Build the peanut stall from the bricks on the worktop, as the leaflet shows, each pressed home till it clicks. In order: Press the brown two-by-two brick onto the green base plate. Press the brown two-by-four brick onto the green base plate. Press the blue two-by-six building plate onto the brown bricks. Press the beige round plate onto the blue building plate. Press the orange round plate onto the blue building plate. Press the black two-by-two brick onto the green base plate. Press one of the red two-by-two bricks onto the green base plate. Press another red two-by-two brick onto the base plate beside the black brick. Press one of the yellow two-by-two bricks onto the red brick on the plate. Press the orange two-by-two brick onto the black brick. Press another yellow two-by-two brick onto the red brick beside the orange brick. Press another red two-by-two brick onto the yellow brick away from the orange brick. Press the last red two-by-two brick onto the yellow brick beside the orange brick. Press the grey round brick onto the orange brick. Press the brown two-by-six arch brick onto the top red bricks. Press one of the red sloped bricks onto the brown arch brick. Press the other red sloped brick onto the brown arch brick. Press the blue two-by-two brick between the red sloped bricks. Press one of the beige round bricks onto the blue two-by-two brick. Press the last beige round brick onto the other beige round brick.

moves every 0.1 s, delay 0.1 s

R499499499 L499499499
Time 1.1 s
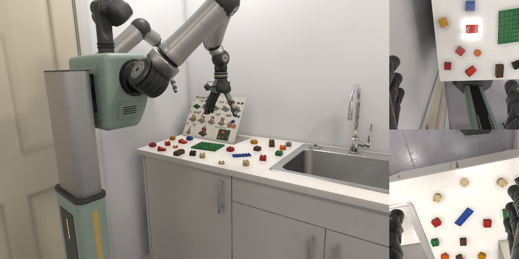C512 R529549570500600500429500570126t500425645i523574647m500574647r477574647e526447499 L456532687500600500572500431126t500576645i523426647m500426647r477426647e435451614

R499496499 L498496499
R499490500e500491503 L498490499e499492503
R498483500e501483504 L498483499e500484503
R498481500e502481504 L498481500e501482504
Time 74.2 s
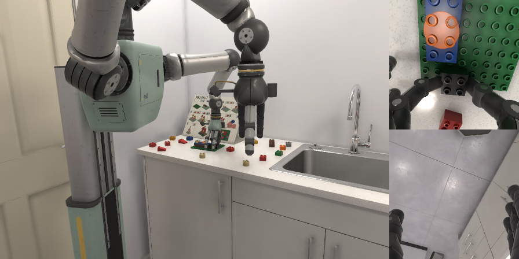C512 R533541417500600500521500598126t500425645i523574647m500574647r477574647e471441382 L525608645498600498551503586024t500522644i523423645m500480646r477422644e539492588

L498500499t500493498m500512497
Lt500501500m500500501
L499500500m500499500
hold
L499498499t500500499m500500499
L499493499t500503500i500498499m500498500r500498499
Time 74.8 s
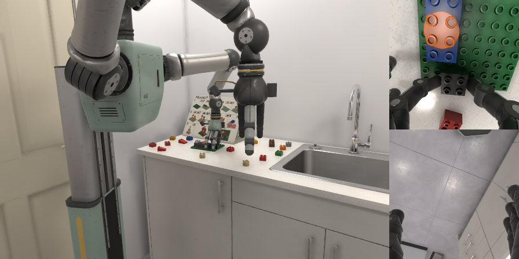C512 R533541417500600500521500598126t500425645i523574647m500574647r477574647e471441381 L525608645498600497551503586029t500524644i523423645m500477647r477422644e539492588

L500488498t500508500i500491496m500493500r500491496
L506485492500499500500t500511501i500487493m500490500r500484491
L515485483500498500500t500507501i500483490m500493500r500484490
L525488474500497500500i500485490r500487491
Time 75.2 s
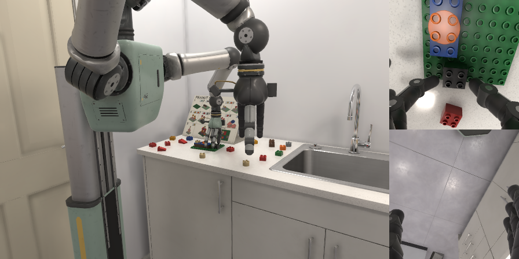C512 R533541417500600500521500598126t500425645i523574647m500574647r477574647e471441381 L527604644498600497550503586041t500530644i523415641m500471647r477413641e540489585

L533491467500496500500i500489492r500491493
L536495464500496500500i500493495r500494495
L535498464500496500500
L535499465500496500500r500498498
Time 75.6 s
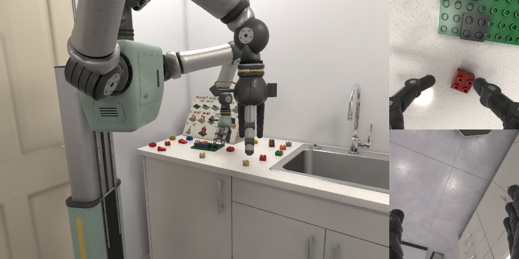C512 R533541417500600500521500598126t500425645i523574647m500574647r477574647e471441382 L540600631498600497546503589048t500533645i523399631m500468647r477400631e543484573

L536500465500495500500i500499499
L535501465500495500500
L535501465500496500500e501493479
L536501465500496499500e501495480
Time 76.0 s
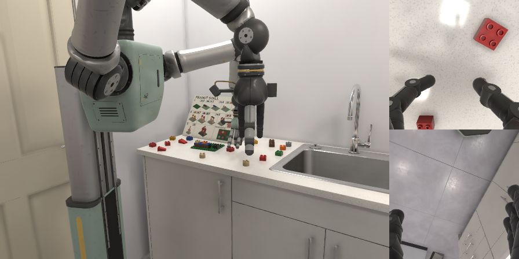C512 R533541417500600500521500598126t500425645i523574647m500574647r477574647e471441381 L556601616498600497539503592048t500533645i523399631m500468647r477398629e545481560

L536501465500496499500e501498481
L534501465500496500500e501502481
L534500466500496500500e502509478
L527500473500497500500e502511482
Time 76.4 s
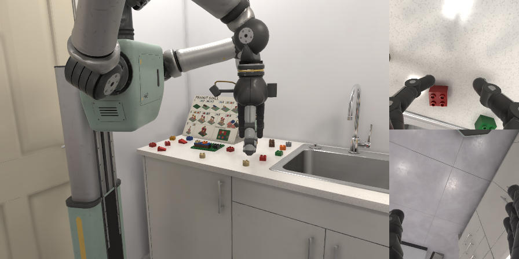C512 R533541417500600500521500598126t500425645i523574647m500574647r477574647e471440381 L572602600499600497534503594048t500533645i523399631m500468647r477398629e545480551

L518501481500498500500e502511489
L509500491e501507495
L502499498e501504500
L499499500499500499500e500501500
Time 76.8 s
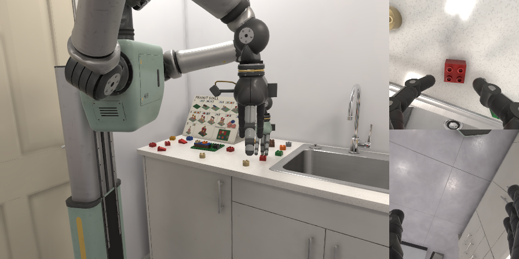C512 R533541416500600500521500598126t500425645i523574647m500574647r477574647e471440381 L581602592498600498530503595048t500533645i523399631m500468647r477398629e546483545

hold
hold
hold
hold
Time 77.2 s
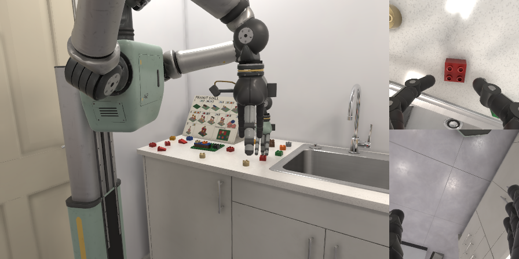C512 R533541417500600500521500598126t500425645i523574647m500574647r477574647e471441381 L581602592499600497530503595048t500533645i523399631m500468647r477398629e546483545

hold
L498499501
hold
hold
hold
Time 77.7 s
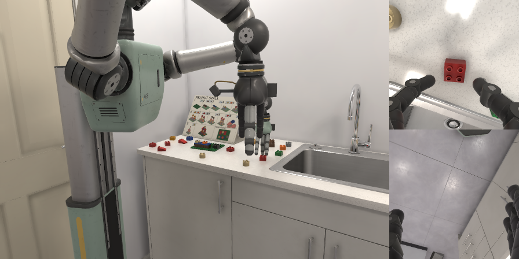C512 R533541416500600500521500598126t500425645i523574647m500574647r477574647e471441381 L581602592499600497530503595048t500533645i523399631m500468647r477398629e546483546

L498507500t500497500m500503500
L498514501t500495500m500505500
L498515501t500495500
L499511500t500495500m500505500e502514499
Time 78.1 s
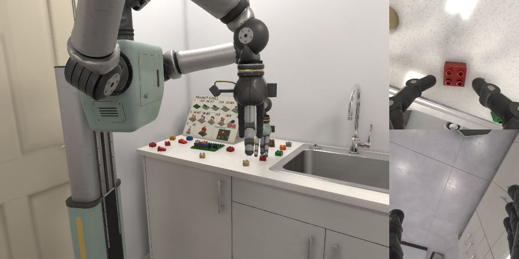C512 R533541416500600500521500598126t500425645i523574647m500574647r477574647e471441381 L580605592499600497530503595044t500532645i523399631m500470647r477398629e546486546

L499506500t500495500m500505500e502514496
L498503500t500495500m500505500e501510496
Lt500495500m500505500
Lt500495500m500505500
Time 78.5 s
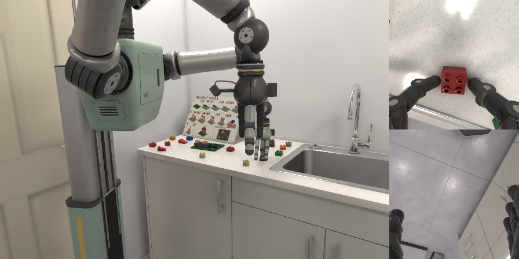C512 R533541417500600500521500598126t500425645i523574647m500574647r477574647e471440381 L580609592499600497530503595032t500526645i523399631m500476647r477398629e547490545

Lt500499500m500501500
Lt500490497i500500499m500516495r500502502
L498498501500499500500t500480492i500503502m500531486r500504504
L492489507500496500500t500472487i500506505m500540477r500506505
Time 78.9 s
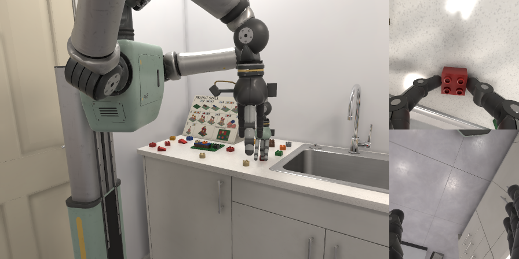C512 R533541416500600500521500598126t500425645i523574647m500574647r477574647e471441381 L580609592499600497530503595028t500524645i523399631m500478647r477398629e547490545

L483481516500492500500i500506504m500539478r500506505
L473480527500487500500t500472487i500504503m500539478r500506505
L464484535500482500500i500503502r500507505
L461488540500480500500r500507505
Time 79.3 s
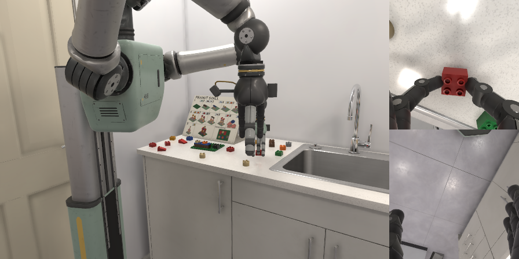C512 R533541416500600500521500598126t500425645i523574647m500574647r477574647e471441381 L574603599499600497519503598025t500522644i523410639m500480646r477404635e546485548

L461492540500480500500r500506504
L461494541500480500500i500499499m500540478r500506504
L460495541500480500500
L461496539500481500500
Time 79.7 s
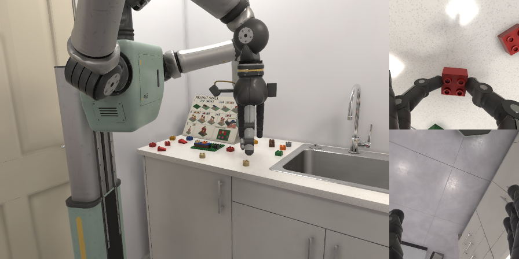C512 R533541417500600500521500598126t500425645i523574647m500574647r477574647e471441381 L557599617501600497489503599025t500522644i523413641m500480646r477412640e545481560

L461497539500480500500
L460497540500480500500
L460498540500480500500
L460499540500480500500
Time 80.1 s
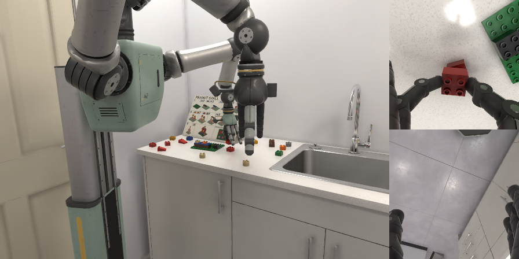C512 R533541417500600500521500598126t500425645i523574647m500574647r477574647e471441381 L541598634502600497460503592025t500522644i523416643m500480646r477415642e542481576

L461499540500480500500
L460499540500480500500
L460500539501481500500
L460502539501480500500
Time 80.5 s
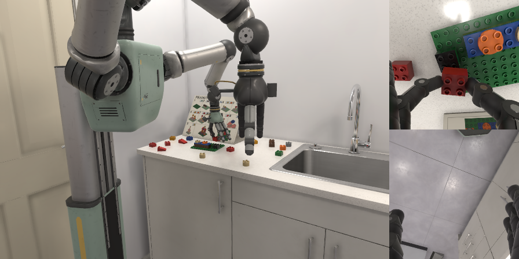C512 R533541417500600500521500598126t500425645i523574647m500574647r477574647e471441381 L524598652502600497435504576025t500522644i523416643m500480646r477415642e534481594

L463504538500481499500
L470506530500485499500
L481508518501491500500
L491506507501496500500
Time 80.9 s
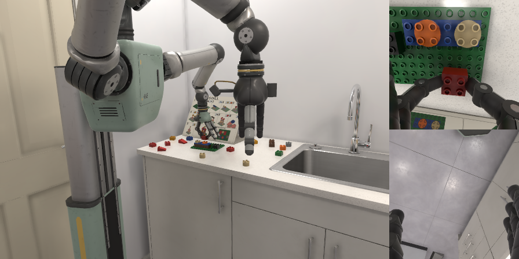C512 R533541417500600500521500598126t500425645i523574647m500574647r477574647e471441381 L509600668503600498417504556025t500522644i523416643m500480646r477415642e523484610

L497503501
L499501499
hold
hold
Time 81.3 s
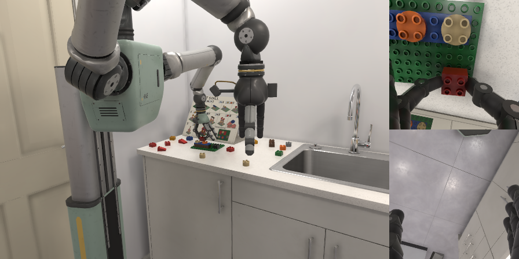C512 R533541417500600500521500598126t500425645i523574647m500574647r477574647e471441381 L507602670503600499415503553025t500522644i523416643m500480646r477415642e521485612

hold
L500505498500499500500
L501510497
L501509498
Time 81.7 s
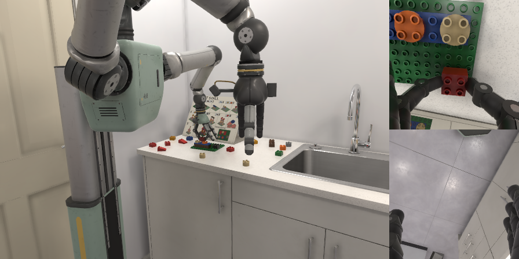C512 R533541417500600500521500598126t500425645i523574647m500574647r477574647e471441381 L507603670503600499415503552025t500522644i523416643m500480646r477415642e521486612

L500504499
L499502499
L498502499
L498505499
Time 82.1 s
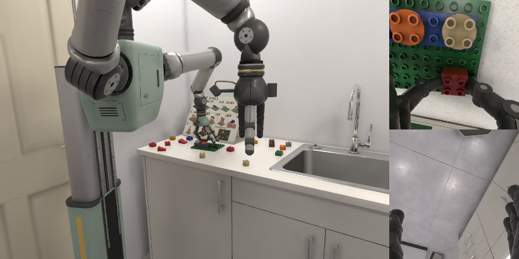C512 R533541417500600500521500598126t500425645i523574647m500574647r477574647e471441381 L508606669503600499415503552025t500522644i523416643m500480646r477415642e520488613

L498508499
L499509500
L499508500499500500500
L499508499
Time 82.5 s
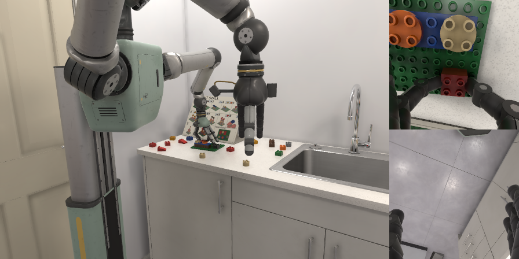C512 R533541416500600500521500598126t500425645i523574647m500574647r477574647e471441381 L507608670503600500415503552024t500521644i523416643m500479646r477415642e520489613

L499507499
L499505499
L499502499
hold
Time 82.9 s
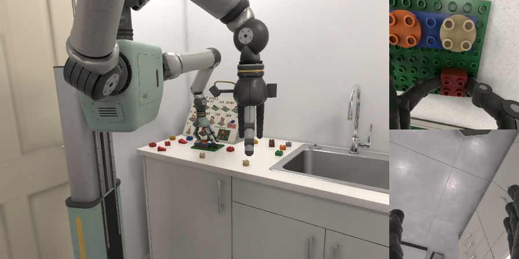C512 R533541416500600500521500598126t500425645i523574647m500574647r477574647e471441382 L507608670503600499415503552024t500521644i523416643m500479646r477415642e520489614

L499502499
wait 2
L499501499t500486495i500498499m500522491
Lt500499500i500499500m500501500
L499500499t500501500m500500501
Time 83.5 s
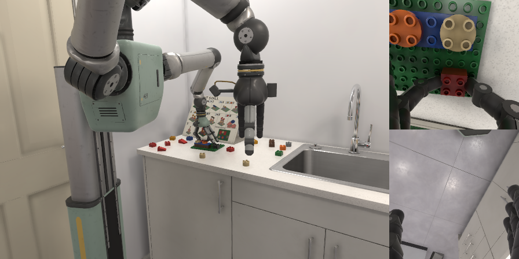C512 R533541417500600500521500598126t500425645i523574647m500574647r477574647e471441382 L507607670504600499415504552025t500521644i523416643m500479646r477415642e520488614

Lm500501500
Lt500501500i500501500m500501500
L499498498t500502500i500499500m500500499r500499499
L499494498t500506500i500497498m500496499r500496497
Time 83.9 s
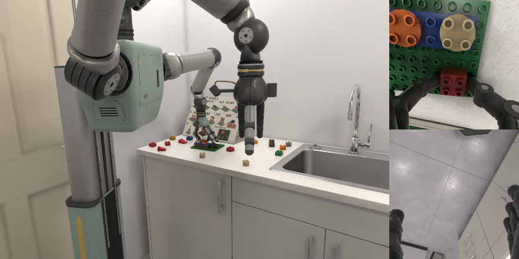C512 R533541417500600500521500598126t500425645i523574647m500574647r477574647e471441382 L507607670503600499415503552029t500523644i523416643m500476647r477415642e520488614

L501488498t500511500i500489493m500491499r500490493
L506483493500501500500t500510501i500489492m500492500r500488492
L513480485500503500500t500506501i500488490r500488491
L523482475500505500500i500492493r500492493
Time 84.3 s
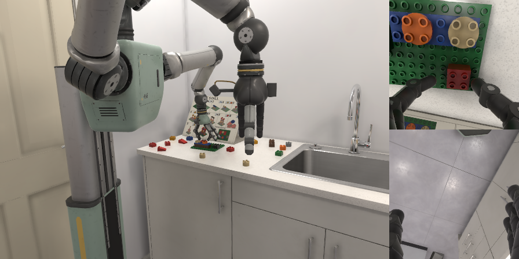C512 R533541417500600500521500598126t500425645i523574647m500574647r477574647e471441381 L509602668503600499415504553046t500532644i523406637m500469646r477404635e521485611

L532486468500507500500i500491493r500496496
L535490465500507500500i500494495r500496496
L535492464500507501500r500496496
L535495465500507501500i500497498r500493494
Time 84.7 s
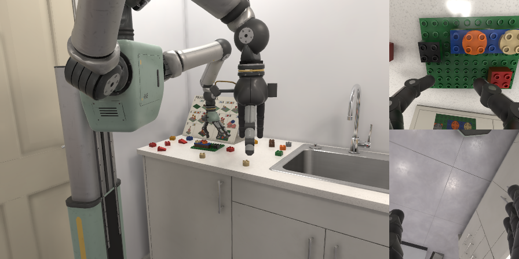C512 R533541417500600500521500598126t500425645i523574647m500574647r477574647e471441381 L523597654503600499421503561048t500534645i523400631m500468646r477402633e530479599

L534498465500508500500
L534502465500508500500r500496496
L532506467499507500500
L524511476499505500500
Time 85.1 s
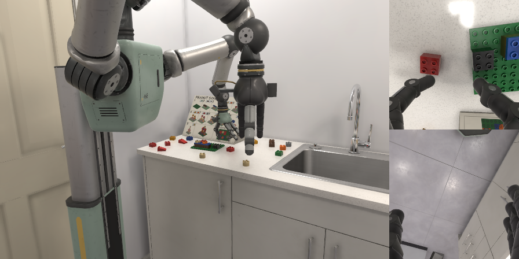C512 R533541417500600500521500598126t500425645i523574647m500574647r477574647e471441381 L539598639502600498428503570048t500534645i523398630m500468646r477398629e538477584

L512514487
L503510495
hold
hold
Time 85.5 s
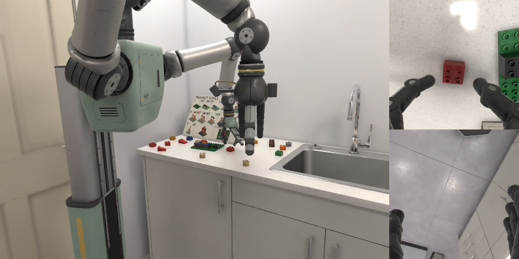C512 R533541417500600500521500598126t500425645i523574647m500574647r477574647e471441381 L544603634502600498430503572048t500534645i523399630m500468646r477398629e540480579

hold
hold
hold
L500498499
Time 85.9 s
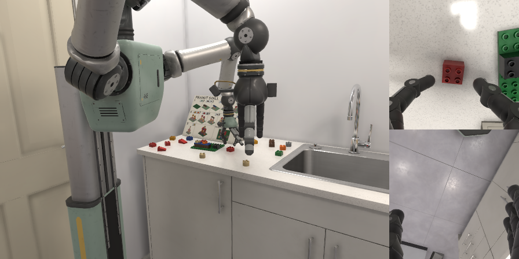C512 R533541417500600500521500598126t500425645i523574647m500574647r477574647e471441381 L544602634502600497430503572048t500534645i523399630m500468646r477398629e540480580

hold
hold
hold
L500506499501501500500t500497500m500503500
L501513499t500495500m500504500
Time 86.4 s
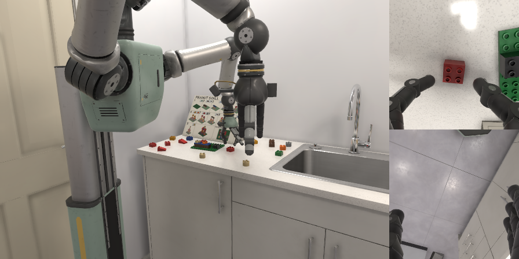C512 R533541417500600500521500598126t500425645i523574647m500574647r477574647e471441381 L544602634502600497430503572048t500534645i523399630m500468646r477398629e540479579

L500514499t500495500m500504500
L499511499t500495500m500504500
L499506499t500495500m500504500
L499502499t500495500m500504500
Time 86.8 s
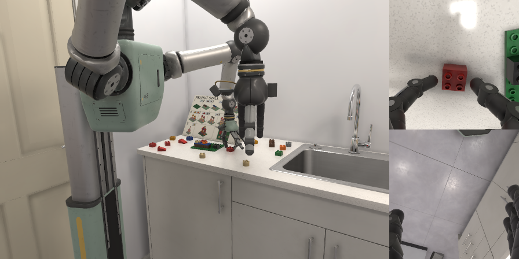C512 R533541417500600500521500598126t500425645i523574647m500574647r477574647e471441381 L545608634502600498431502572040t500529645i523399630m500472646r477398629e541484580

Lt500495500m500504500
Lt500495500m500504500
Lt500495500m500504500
Lt500499500m500501500
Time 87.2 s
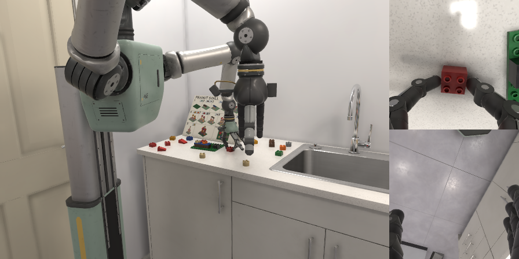C512 R533541417500600500521500598126t500425645i523574647m500574647r477574647e471441381 L545609634502600498431503572030t500524645i523399630m500476646r477398629e541484580

L499496500t500490497i500501500m500516495r500502502
L497485502t500480491i500503503m500531486r500504504
L493474506500498500500t500473487i500506505m500540479r500506505
L484471516499495500500i500506505m500538479r500506505
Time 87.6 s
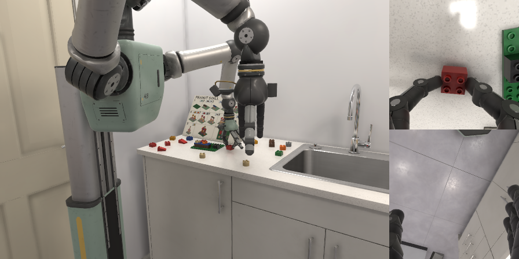C512 R533541417500600500521500598126t500425645i523574647m500574647r477574647e471441381 L544605635502600498431503572025t500522644i523402633m500479646r477400631e541483580

L474474527499492500500t500473488i500507505m500539479r500506505
L469484535500490499500r500506505
L467494539500490500500i500504502r500507505
L467502538500490500500
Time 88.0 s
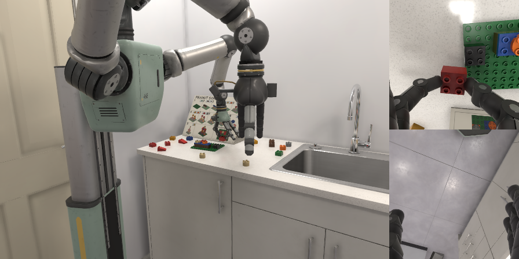C512 R533541417500600500521500598126t500425645i523574647m500574647r477574647e471441381 L533596647503600498422503563025t500521644i523412640m500478646r477407637e536477588

L468507536500490500500
L476511526500492500500i500497498r500504502
L485512514501495500500r500504503
L494509505r500505503
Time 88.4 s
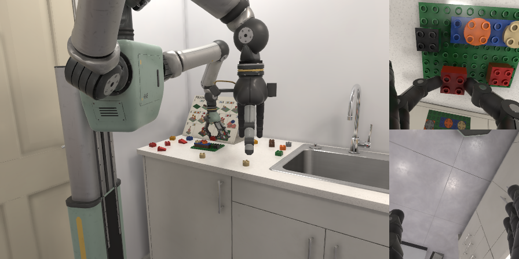C512 R533541417500600500521500598126t500425645i523574647m500574647r477574647e471441381 L522600661503600498415503552025t500521644i523415643m500478646r477413641e528480602

L498504501
Lr500499499
Lr500500499
hold
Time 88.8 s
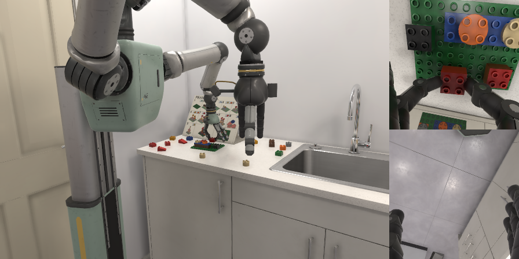C512 R533541417500600500521500598126t500425645i523574647m500574647r477574647e471441381 L521602662503600499414503552025t500521644i523415642m500478646r477416642e527483604

Lr500503502
L499500499r500505503
L499505498
L498510498499500499500m500540478r500501500
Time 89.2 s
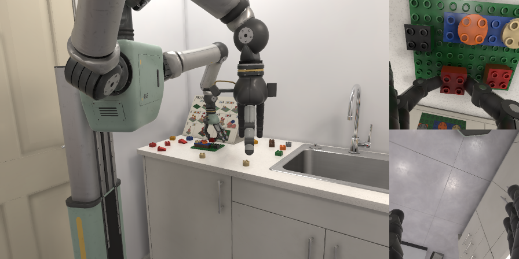C512 R533541417500600500521500598126t500425645i523574647m500574647r477574647e471441381 L521602662503600499414503552025t500521644i523415642m500478646r477419644e527483604

L498509499
L499505500r500500499
L500502499r500502501
L499502499
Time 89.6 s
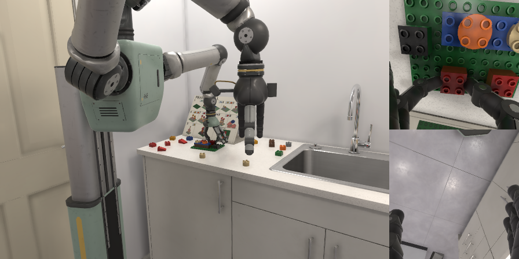C512 R533541417500600500521500598126t500425645i523574647m500574647r477574647e471441381 L521606662503600498414504552025t500521644i523415642m500478646r477420644e527485606

L499505499
L499507499
L499508499
L499508499
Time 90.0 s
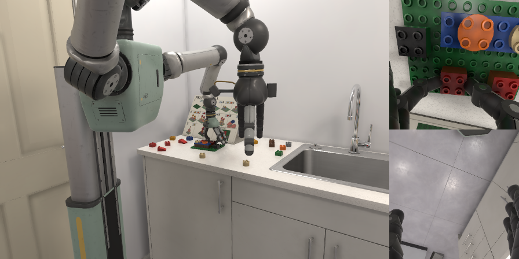C512 R533541416500600500521500598126t500425645i523574647m500574647r477574647e471441381 L521607662503600498415504552025t500521644i523415642m500478645r477422645e526486606

hold
hold
L499504499
L499502499
L499502499
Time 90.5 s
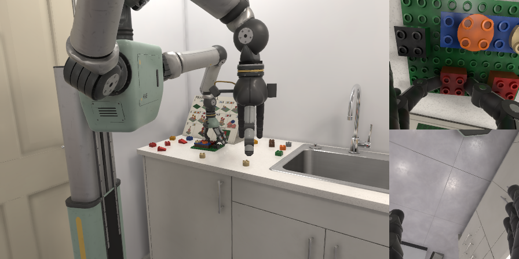C512 R533541416500600500521500598126t500425645i523574647m500574647r477574647e471441382 L521607662503600499415504552024t500521644i523415642m500478645r477422645e526486606

hold
hold
L499501499t500480492i500498498m500531486
L499500499t500493498i500499499m500511497
Lt500501500i500499500m500500501
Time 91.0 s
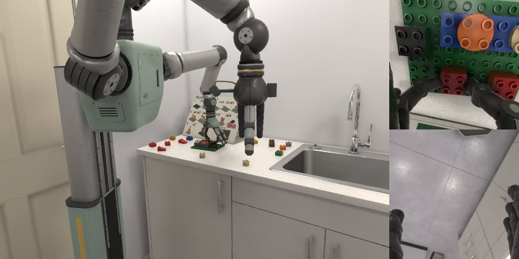C512 R533541417500600500521500598126t500425645i523574647m500574647r477574647e471441382 L521607662503600498414504552025t500521644i523415642m500478646r477422645e526486606

L499500499m500499500
hold
L499499499t500501500
L499493499t500504500i500498499m500498500r500497499
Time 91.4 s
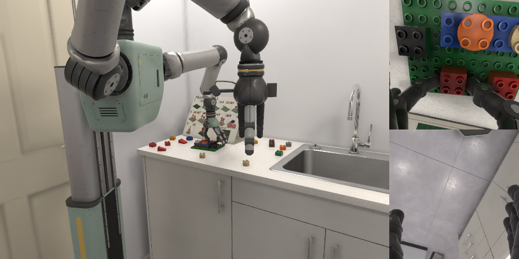C512 R533541417500600500521500598126t500425645i523574647m500574647r477574647e471441381 L521607662503600498414504552029t500523644i523415642m500476646r477422645e526486606

L498487498t500509500i500493495m500494500r500490495
L495479494t500511500i500490493m500491500r500486492
L492472489t500508500i500494496m500494500r500488492
L485468481i500489491r500489493
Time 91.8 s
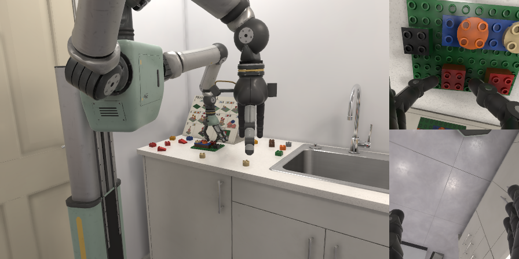C512 R533541417500600500521500598126t500425645i523574647m500574647r477574647e471441381 L521603661503600498415504552041t500530644i523410640m500471646r477413641e527482604

L481469474i500492494r500490492
L482474475i500494495r500491493e509486480
L487482482i500495496
L492492491t500500501
